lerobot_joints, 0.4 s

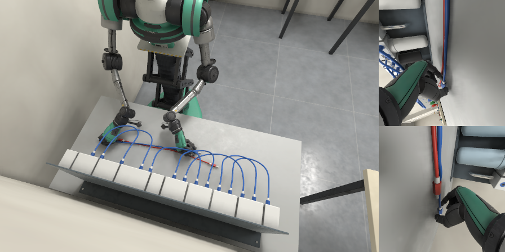R joints 36 7 -46 66 -34 -75 19, 595 -170 11, 14 -79 -59, 98 18 -2, 15, tips 15 26 125, 15 68 126, 6 44 74, -10 40 66, -21 39 59. L joints 21 18 -28 84 -36 -76 13, 538 320 11, -3 81 -59, -100 -1 3, 10, tips 15 -29 124, 15 -65 125, 6 -44 74, -10 -40 66, -21 -39 60. Torso joints 302. Base. Camera 892 419 1022, -43 -14 -89, -26 97 -2
{"right_j1.pos": 36.3, "right_j2.pos": 6.6, "right_j3.pos": -46.5, "right_j4.pos": 66.5, "right_j5.pos": -33.7, "right_j6.pos": -75.1, "right_j7.pos": 18.5, "right_grip.pos": 15, "right_thumb_x.pos": 14.9, "right_thumb_y.pos": 26.0, "right_thumb_z.pos": 124.5, "right_index_x.pos": 14.6, "right_index_y.pos": 67.7, "right_index_z.pos": 125.5, "right_middle_x.pos": 6.5, "right_middle_y.pos": 43.6, "right_middle_z.pos": 74.3, "right_ring_x.pos": -9.8, "right_ring_y.pos": 40.4, "right_ring_z.pos": 66.2, "right_little_x.pos": -21.0, "right_little_y.pos": 39.5, "right_little_z.pos": 59.3, "left_j1.pos": 20.8, "left_j2.pos": 18.0, "left_j3.pos": -28.4, "left_j4.pos": 84.1, "left_j5.pos": -35.8, "left_j6.pos": -75.9, "left_j7.pos": 12.8, "left_grip.pos": 11, "left_thumb_x.pos": 14.8, "left_thumb_y.pos": -28.9, "left_thumb_z.pos": 123.9, "left_index_x.pos": 15.0, "left_index_y.pos": -64.6, "left_index_z.pos": 125.2, "left_middle_x.pos": 6.4, "left_middle_y.pos": -43.5, "left_middle_z.pos": 74.1, "left_ring_x.pos": -9.8, "left_ring_y.pos": -40.1, "left_ring_z.pos": 66.3, "left_little_x.pos": -21.5, "left_little_y.pos": -38.8, "left_little_z.pos": 59.8, "t1.pos": 302.1, "forward.pos": 0.0, "left.pos": 0.0, "turn_left.pos": 0.0}

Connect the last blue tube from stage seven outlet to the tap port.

{"right_j1.pos": 36.4, "right_j2.pos": 6.5, "right_j3.pos": -46.4, "right_j4.pos": 65.9, "right_j5.pos": -33.4, "right_j6.pos": -74.9, "right_j7.pos": 18.4, "right_grip.pos": 16, "right_thumb_x.pos": 14.7, "right_thumb_y.pos": 25.7, "right_thumb_z.pos": 125.0, "right_index_x.pos": 15.1, "right_index_y.pos": 67.6, "right_index_z.pos": 125.6, "right_middle_x.pos": 5.6, "right_middle_y.pos": 43.6, "right_middle_z.pos": 74.0, "right_ring_x.pos": -9.9, "right_ring_y.pos": 40.4, "right_ring_z.pos": 65.8, "right_little_x.pos": -21.4, "right_little_y.pos": 39.5, "right_little_z.pos": 58.7, "left_j1.pos": 21.0, "left_j2.pos": 18.0, "left_j3.pos": -28.3, "left_j4.pos": 83.8, "left_j5.pos": -35.3, "left_j6.pos": -75.9, "left_j7.pos": 12.4, "left_grip.pos": 19, "left_thumb_x.pos": 14.8, "left_thumb_y.pos": -23.8, "left_thumb_z.pos": 124.9, "left_index_x.pos": 14.9, "left_index_y.pos": -71.4, "left_index_z.pos": 125.7, "left_middle_x.pos": 6.3, "left_middle_y.pos": -43.4, "left_middle_z.pos": 74.1, "left_ring_x.pos": -9.8, "left_ring_y.pos": -40.1, "left_ring_z.pos": 66.4, "left_little_x.pos": -21.3, "left_little_y.pos": -38.8, "left_little_z.pos": 59.9, "t1.pos": 301.8, "forward.pos": 0.2, "left.pos": 0.1, "turn_left.pos": 0.0}
